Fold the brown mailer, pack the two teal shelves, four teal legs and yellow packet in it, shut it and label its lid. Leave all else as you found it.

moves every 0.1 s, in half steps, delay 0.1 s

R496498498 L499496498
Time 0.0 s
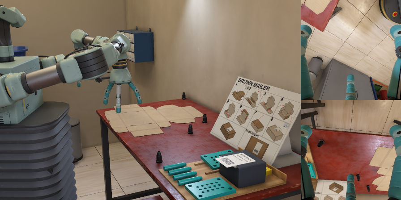C516 R467600590499600500505500600142t500418647i571541647m429541647e450546521 L402603722500600500495500400142t500582647i571459647m429459647e448554670

B500503502
B501511507
B503522515
R500498507 B504533523
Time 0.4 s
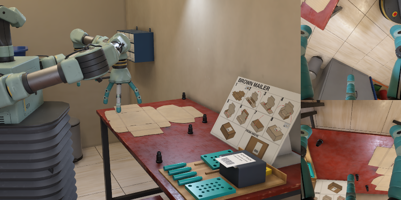C516 R467600593499600501504499600142t500418647i571541647m429541647e451546524 L401602724500600501497501400142t500582647i571459647m429459647e447554673

L498506508 B505543530
B506552535
B506558539
B506562542
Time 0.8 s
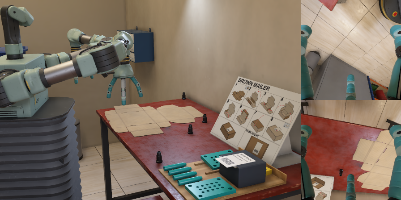C516 R468600622499600500495500600142t500418647i571541647m429541647e457546548 L391603746500600500505500400142t500582647i571459647m429459647e442554696

R496496498 B506564543
B506563543
B506560541
B506555538
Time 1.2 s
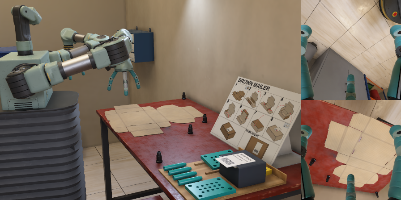C516 R465600661499600500483500599142t500418647i571541647m429541647e463546585 L373604775500600500517500401142t500582647i571459647m429459647e430554730

B505549533
B504540527
B504529520
B503518512
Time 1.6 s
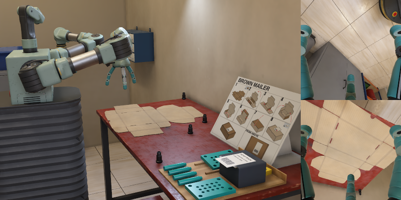C516 R459600689499600499474500597142t500418647i571541647m429541647e465546615 L358604795500600500526500403142t500582647i571459647m429459647e418553757

hold
hold
hold
hold
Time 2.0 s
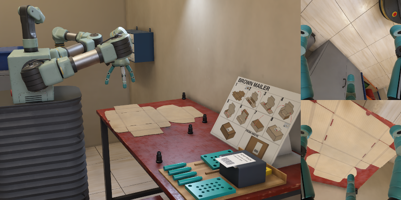C516 R459600692499600500473500596142t500418647i571541647m429541647e465546622 L356603797500600500527500404142t500582647i571459647m429459647e416553762

hold
hold
hold
hold
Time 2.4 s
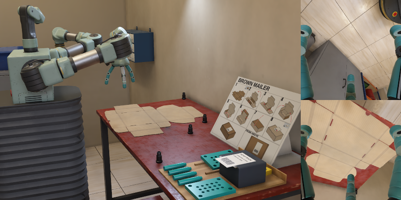C516 R459600693499600500473500596142t500418647i571541647m429541647e465546622 L356603798500600500527500404142t500582647i571459647m429459647e415554763

hold
R498504497e499508505 L498502497e502512499
R497518499e499522505 L497518499e502526499
R497536499e499540505 L497538499e502544499
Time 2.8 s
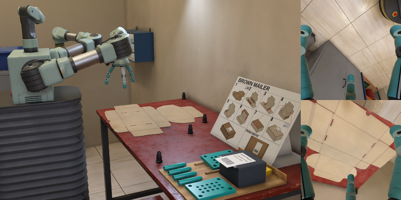C516 R459600692499600500473500596142t500418647i571541647m429541647e465546622 L356604797500600500527500404142t500582647i571459647m429459647e415554763

R499554498e500556504 L499554498e503560498
R499564498e502566503 L499562498e504568500
R498560497e502562503 L501558497e504566500
R498552497e502556503 L499552498e503558501
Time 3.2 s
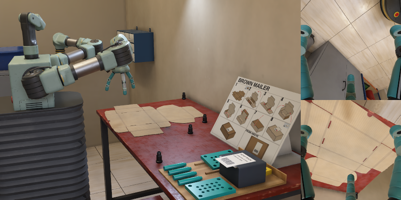C516 R459610693499600500473500596142t500418647i571541647m429541647e465554622 L356613797500600500527500404142t500582647i571459647m429459647e415562763

R498542497e499546503 L498542497e502550499
R498536497e498544504 L498536497e501544497
R498524497e495532503 L498524497e501532497
L499510498
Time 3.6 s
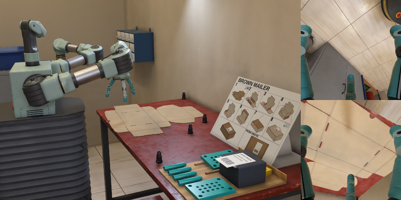C516 R459618692499600500473500596142t500418647i571541647m429541647e465565622 L356622797500600500527500404142t500582647i571459647m429459647e415572763

R499500498
hold
hold
hold
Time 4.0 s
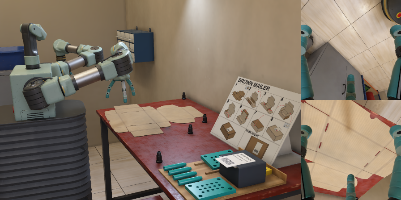C516 R459619693499600500473500596142t500418647i571541647m429541647e464565622 L356622797500600500527500404142t500582647i571459647m429459647e415573763

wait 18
R498498497t500501500i499500500m501500500 Lt500499500i499501500m501500500
R499504487t500509500i492496500m508496500 Lt500491500i492505500m508505500
R499510475503500501500t500512500i490494500m510494500 Lt500488500i490506500m510506500
R503524450t500511500i491494500m509494500 Lt500489500i490505500m510506500
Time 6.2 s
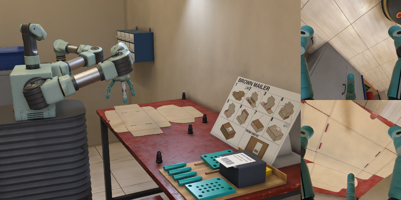C516 R459619692499600500473500596137t500424647i566538647m434538647e465565622 L356622797500600500527500404137t500577647i566462647m434462647e415573763

R505536430505500501500t500508499i491495499m509495499 Lt500492500i491505500m509505500
R506546411505500501500t500506500i491495500m509495500 Lt500494500i490505500m510506500
R505550402508498502500t500505500i491495500m509495500 Lt500495500i490506500m510506500
R505552397508498502500t500506500i490494500m510494500 Lt500495500i491506500m510505500
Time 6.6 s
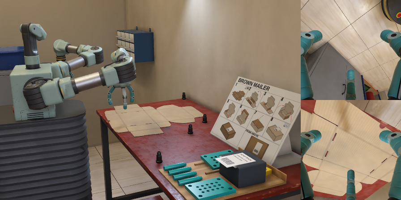C516 R460626680499600503473497596111t500435647i554532647m446532647e469570611 L356622797500600500527500404111t500565647i554469647m446469647e415573763

R506554396508498502500t500507500i490494500m510494500 Lt500493500i490506500m510506500
R505552402506500503500t500508500i490494500m510494500 Lt500492500i496502500m504502500
R505548409506500503500t500508500i490494498m510494498 Lt500492500i496502500m504502500
R502536429t500508500i490494495m510494495 Lt500492500i497502500m503502500
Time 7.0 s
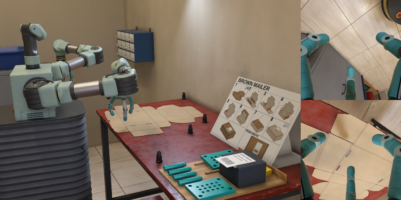C516 R461636662497600508472491596085t500444647i541524646m459524646e471581587 L356622797500600500527500404091t500556647i545474647m455474647e415573763

R503524450503500501500t500508500i490494491m510494491 Lt500501500i496502500m504502500
R500512472t500508500i489493488m511493488 Lt500490499i482510497m518510497
R500504488t500511495i490494491m510494491 Lt500497500i499500500m501500500
Rt500512491i491495494m509495494 Lt500496500
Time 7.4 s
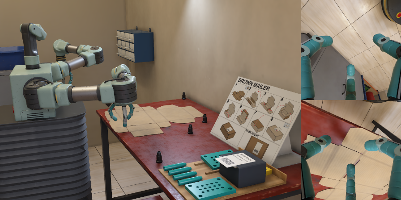C516 R461640655497599510472490596056t500455646i528516635m472516635e471584580 L356622797500600500527500404068t500548647i534480646m466480646e415573763

Rt500512489i497499498m503499498
Rt500513490i496498499m504498499 Li504498500m496498500
hold
Rt500507497
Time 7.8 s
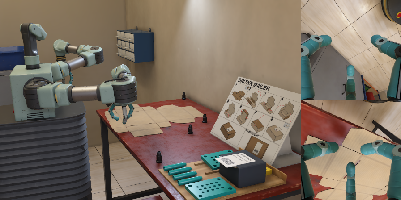C516 R461640655497600509472490596040t500470634i523513633m477513633e471584580 L356622797500600500527500404081t500549647i542476647m459476647e415573763

Rt500504500i500499500m500499500 L498494497
R498496497t500499501i492495496m508495496 L497494495
Rt500498500i499500500m501500500
Rt500502500
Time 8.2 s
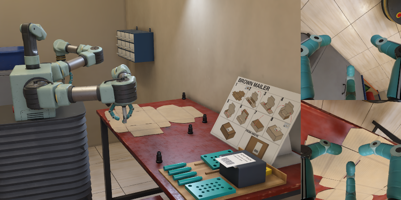C516 R461640655497600509472490596031t500473633i519510631m481510631e471584580 L356622797500600500527500404081t500549647i542476647m458476647e415573763

Rt500503499i503502502m497502502 L499496498
hold
hold
L470478508497500511500
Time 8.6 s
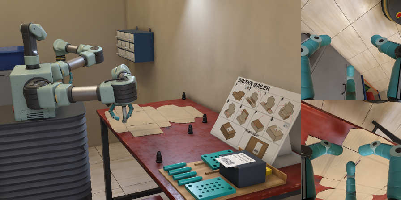C516 R461639655497600509472490596032t500476632i521512632m479512632e471584580 L356622797500600500527500404081t500549647i542476647m458476647e415572763

L443460517496500521500
L416442524493500532500
L411432522492498537500
L410422516489496541500
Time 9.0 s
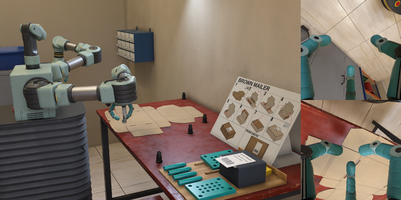C516 R461639655497600509472490596032t500476632i521512632m479512632e471584580 L346616800488599497527501404081t500549647i542476647m458476647e412572766

L413414510487496545500
L419404504486494548500
L423394499484492551500
L430384492483490554500
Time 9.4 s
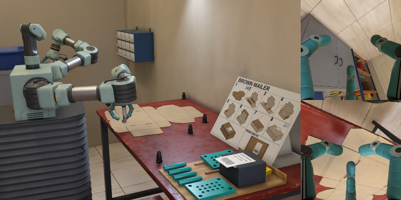C516 R461639655497600509472490596032t500476632i521512632m479512632e471584580 L331601802462592489530501404081t500549647i542476647m458476647e406573771

L441376486481486558500e478506518
L456368480480484561500e483508515
L470362473479480563500e489508509
L490356467480476565500e488516512
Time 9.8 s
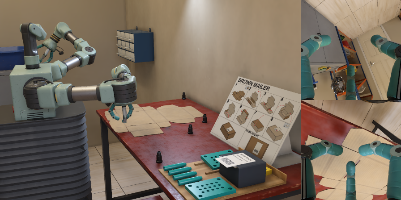C516 R461639655497600509472490596032t500476632i521512632m479512632e471584580 L320576799433569473539501408081t500549647i542476647m458476647e401574775

L508354463480472568500e490520511
L532354460481468569500e493524509
L554358457481466569500
L579364453483464570500
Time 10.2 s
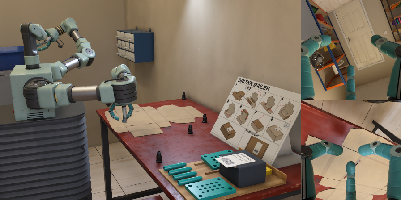C516 R461639655497600509472490596032t500476632i521512632m479512632e471584580 L322554793419539456550508414081t500549647i542476647m458476647e399576776

R499496498 L602372449487460573500
L627386448490458573500
L648400448492456574500
L670422446497454574500e503544501
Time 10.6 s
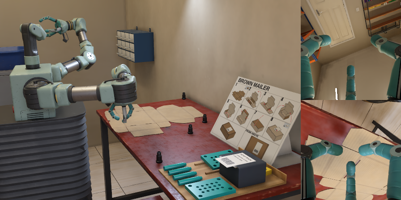C516 R461639655497600509472490596032t500476632i521512632m479512632e471584580 L340531785423501436562526426081t500549647i542476647m458476647e399581777

L686442442504452574500e501540502
L701470440510452573500e501544502
L709494437515454573500e495548503
L717524435520456569500e491548505
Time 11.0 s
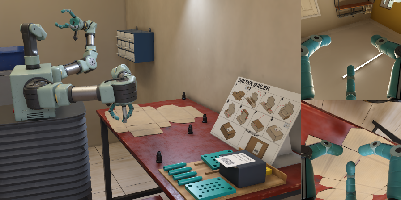C516 R461639655497600509472490596032t500476632i521512632m479512632e471584580 L374521775449474418562555444081t500549647i542476647m458476647e399588777

L718548432526456568500e490544503
L716576429533458564500e491540501
L708600424538462561500e494532501
L697624421543466558500e498526501
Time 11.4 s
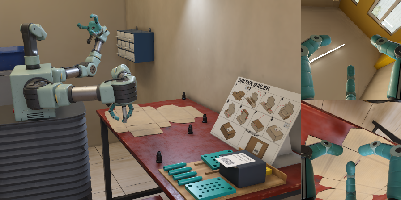C516 R461639655497600509472490596032t500476632i521512632m479512632e471584580 L417533762485476404542586472081t500549647i542476647m458476647e399597778

L684642418550470554500e501520497
L666658416555472551500e509520492
L649668415561478545500e518512487
L630674417565482540500
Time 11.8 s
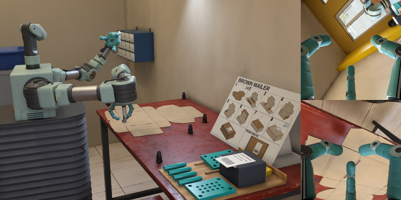C516 R461639655497600509472490596032t500476632i521512632m479512632e471584580 L448560749505504400514599505081t500549647i542476647m458476647e400601777

L613676420569488534500
L593674425572492527500
L580668430573498522500
L565660436575504516500
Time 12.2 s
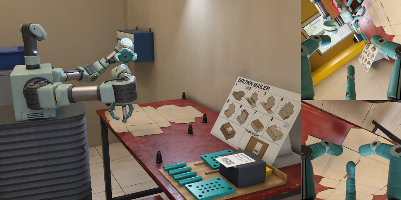C516 R461639655497600509472490596032t500476632i521512632m479512632e471584580 L466591736505544410495590544081t500549647i542476647m458476647e404602773

L555650444574508512500
L546638452573512506500
L540624458573514501500e547496458
L537608464570518496500
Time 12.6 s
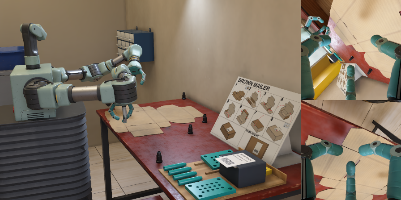C516 R461639655497600509472490596032t500476632i521512632m479512632e471584580 L474615729498574433494567574081t500549647i542476647m458476647e410600769

L535594468568522493500
L534578471566526489500
L533566474564528486500
L533552474560528483500
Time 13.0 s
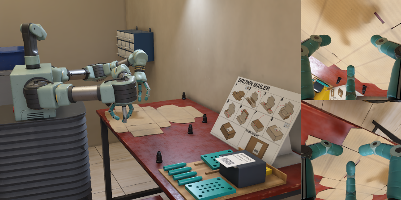C516 R461639655497600509472490596032t500476632i521512632m479512632e471583580 L480632725495594468508533594081t500549647i542476647m458476647e417599762

L532542476553528483500e535476461
L522524482535520489500e523480472
Le515490482
hold
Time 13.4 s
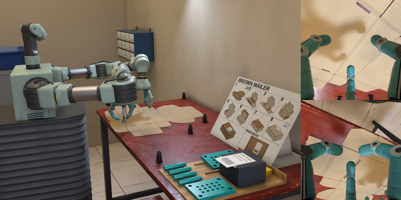C516 R461639655497599510472490596032t500476632i521512632m479512632e471584580 L485639722500600496524504597081t500549647i542476647m458476647e423595756

hold
hold
R499518498503500501500 L502520499503500501500
R499536498504500500500 L505540497504500500500
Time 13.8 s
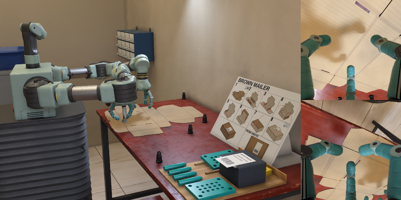C516 R461639655497599510472490596032t500476632i521512632m479512632e471583580 L485640722500600496524503597081t500549647i542476647m458476647e424595755

R499560498505500501500 L505560497507500500500
R498566501505500501500 L505562497
R497562502 L502552499e505520492
R498548504 L502540499
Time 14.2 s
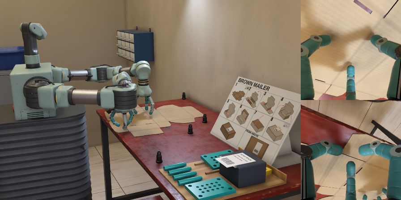C516 R461651655496599513473487595032t500476632i521512632m479512632e471592578 L487650722500600500524500597081t500549647i542476646m458476646e424601754

R498532504 L498528501
R499520505 L498530501
R500512507 L498530501501500502500m499500501
R498508508
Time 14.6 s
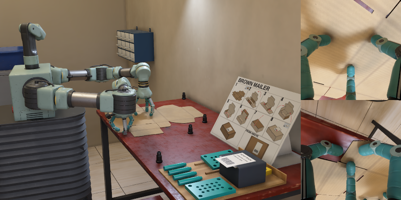C516 R461654656496599513473486595032t500476631i521512632m479512632e471595578 L487650722501600500524500597081t500549647i543476645m459476646e424600754

R498508513t500499502 Lt500499500i499499502
R497506518m499501501 Lm498499501
R495502519503500501500i501502501
R495496515505500501500t500499503
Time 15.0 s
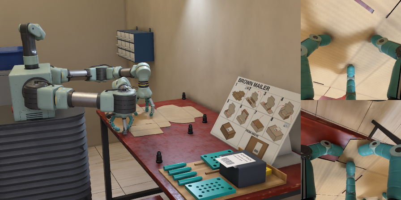C516 R461654657496599513473487595031t500476631i520511632m480511632e471595580 L487650722500600500524500597081t500549646i543476646m459476646e425600753

R498488508511500503500i501502501m499502501
R498480504512500505500i500500501m500501500 Li498499502
R499474503515500505500t500503501 Lt500498500
R499466503516498504500i500499500m500499500 Li498499503m497499502
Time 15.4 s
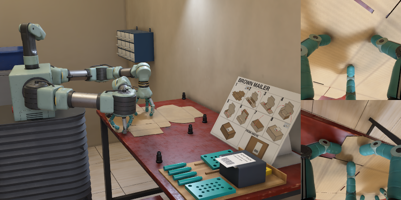C516 R460652658495598519473481594035t500472635i521513633m479513633e470596578 L487650722500600499524501597081t500549646i543476646m459476646e425600753

R499464505520498507500t500504498
R496462509522500506500t500505497
R496460516519500505500t500506497 Li497498502m496499501
R494460522514500504500t500506497 Lm496499501
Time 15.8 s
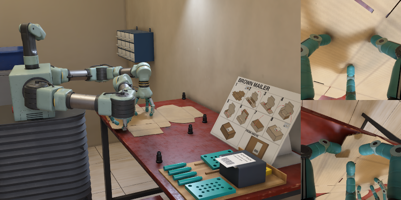C516 R460646659492596528474470592035t500473635i521512633m479512633e469597574 L487650722500600499524501597081t500549646i543476647m459476646e425600753

R493464523t500507497
R493474520t500507497 Lm495498502
R496486509 Lt500499501
R500496496t500503499
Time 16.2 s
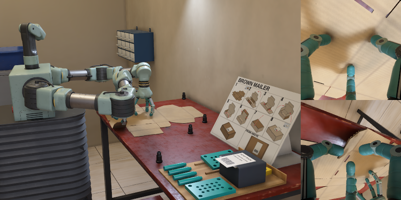C516 R460641662491594532474466591031t500478631i521512633m479512633e470595574 L487650722500600499524501597081t500549646i543476647m459476646e425600753

R504500479499496498500t500501500 Lm494498501
R507502468499490494500t500496501i502501500m498502500
R503502473493474481500t500494502 Li496498501
R494504485487456466500t500493502i503502500m497502500 Lm493498501
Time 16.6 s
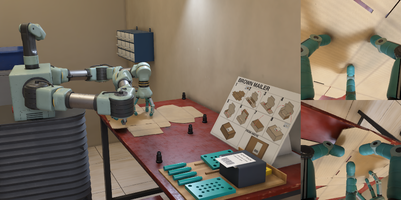C516 R460641658493595531468468589034t500476632i522513633m478513633e469594570 L487650722500600499524501597080t500548647i543476647m459476647e425600753

R486504496479442457500t500495501i503502500m497501500
R484506500475438457500t500496500m498501500 Lm493498501
R484506500474438460500t500496500i503502500m497502500
R486506499474442464500 Lt500500499
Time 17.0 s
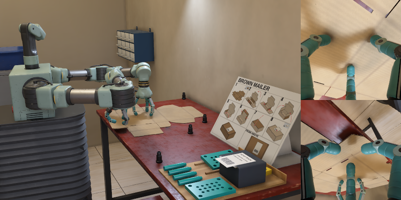C516 R458642657506598520437488577041t500471633i525514633m475514633e470588575 L487650722500600499524501597080t500548647i543476647m459476647e425600753

R488504500478454471500
R493502500482468481500t500499500m499501500 Lm492498500
R496502500489482490500
Lm492498501
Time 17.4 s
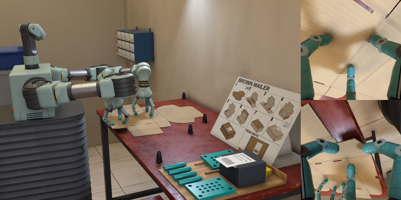C516 R457643656518598511419508558046t500469633i527515633m473516633e471580584 L487650722500600499524501597081t500548646i542476646m458476646e425600753

Lt500501501
hold
R501498502
R501498502500500500500t500499500i501500500m499500500
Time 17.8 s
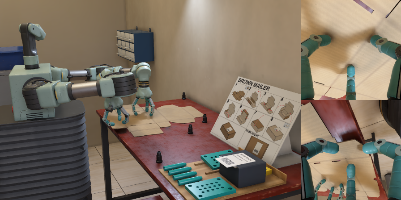C516 R457643656519598511418510556047t500469633i527516633m473516633e471579585 L487650722500600499524501597081t500548646i542476646m458476646e425600753

R498500504498494497500
R494502506497486490500t500499501i502501501m498501501 Lm492497502
R487508510493470481500t500499501
R482512513488458472500i502501502m499501502e498466552
R480520514487454470500t500499501i501501501
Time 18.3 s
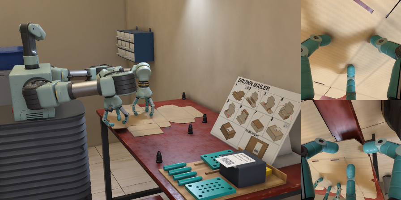C516 R456644657523597511415515550050t500467634i528516634m471517634e471577588 L487650722500600499524501597081t500548647i542476646m458476646e425600753

R487526513487462473500 Lt500502501m491497501
R493532509492476482500
R503530505495488491500 Li496498502
R506522503
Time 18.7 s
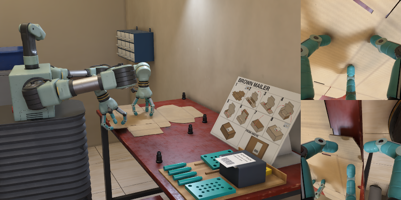C516 R454648659536593510409532527051t500467635i529517635m471517635e471573598 L487650722500600499524501597080t500548647i542476646m458476647e425600753

R513510506
R520504511
R526500517
R522500529 Lt500503500
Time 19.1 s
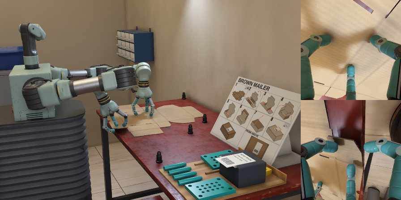C516 R456650660536593510409533526051t500466635i529517635m471517635e471575598 L487650722500600499524501597080t500548647i542476647m458476647e425600753

R510498541
R495498551 Lm490496500
R487496556
R483496559 Lt500503500
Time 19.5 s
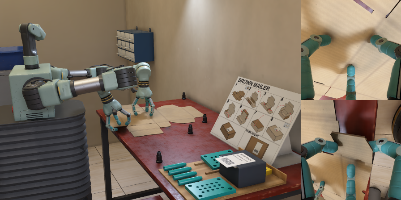C516 R458650667536593510409533526052t500466635i530517635m471517635e471576605 L487650722500600499524501597081t500548647i542476647m457476647e425600753

R484492556503504501500
R494480541517528506500 Lm493497501
R509466523532556511500i494501499 Lm494497501
R524458502545586518500i491501498 Li496496501
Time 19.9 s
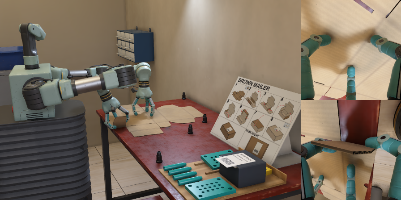C516 R456649675535593511411530534056t500467634i539515636m471517635e470577610 L487650722499600499525501597083t500549647i543477647m455475646e425600753

R537454488550602522500i487500497e512534430 Li496495501m495498501
R547458482550610526500t500499500i482499496e511542424 Lt500497500i494499500m502501500
R553464483549612529500i479500496e507548429 Lt500493500i491502500m508505500
R561474490544608532500t500499502i481504499 Lt500489499i487504499m513507499
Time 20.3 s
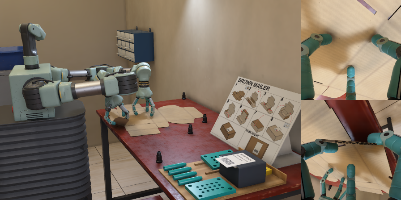C516 R461643673531593518442504581058t500467635i542512636m471517635e472584598 L487650722500600499525501597084t500551647i543479646m455474646e425599753

R568482497536596530500t500502500i484504499m504497498
R573492510521558520500t500505499i485503499m507496497 Lt500491499i488502499m511506499
R576502523506514506500 L497530502t500497500i493499500m507503500
R566506538488462488500i488505499 Lt500499500i497498501m504502500
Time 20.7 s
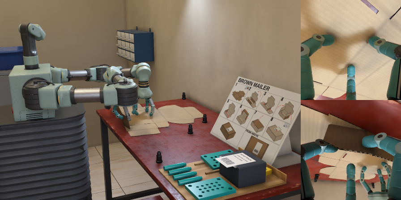C516 R471640672525594521486482597047t500469635i534508636m475514633e472591592 L487651722500600500524500597073t500545646i539481645m460478645e425600753

R554508545477424476500t500500501i492505499m499500500 Lt500500501i500498502m502500501
R536506549467398471500t500500499i494504498m499500499 Lt500501501i501497502m501500501
R520506551462388471500t500496500i499507499m493504502 Lt500502501i502497502m501499501
R505508548459386473500i501506500m494503503 Lm500499501
